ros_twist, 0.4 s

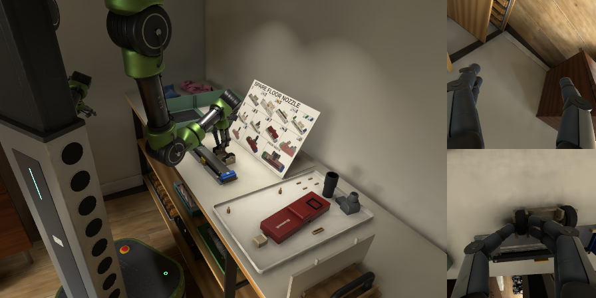R 497 -221 831, -2 -4 -100, -46 -89 4, 23, tips 0 -20 145, 12 20 146, -12 20 147. L 282 427 853, 33 35 -88, -94 6 -33, 126, tips 0 75 145, 12 -74 147, -12 -74 147. Base. Camera -496 -797 1529, 74 41 -53, 50 -86 2

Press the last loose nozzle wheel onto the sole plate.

right_twist: {linear: {x: 0.000, y: 0.000, z: 0.000}, angular: {x: 0.00, y: 0.00, z: 0.00}}
right_gripper: {position: 0.011}
right_thumb: {thumb_x: 0.000, thumb_y: 0.012, thumb_z: 0.001}
right_index: {index_x: 0.000, index_y: -0.016, index_z: 0.001}
right_middle: {middle_x: 0.000, middle_y: -0.023, middle_z: -0.001}
left_twist: {linear: {x: 0.000, y: 0.000, z: 0.000}, angular: {x: 0.00, y: 0.00, z: 0.00}}
left_gripper: {position: 0.126}
left_thumb: {thumb_x: 0.000, thumb_y: 0.000, thumb_z: 0.000}
left_index: {index_x: 0.000, index_y: 0.000, index_z: 0.000}
left_middle: {middle_x: 0.000, middle_y: 0.000, middle_z: 0.000}
cmd_vel: {linear: {x: 0.000, y: 0.000}, angular: {z: 0.000}}
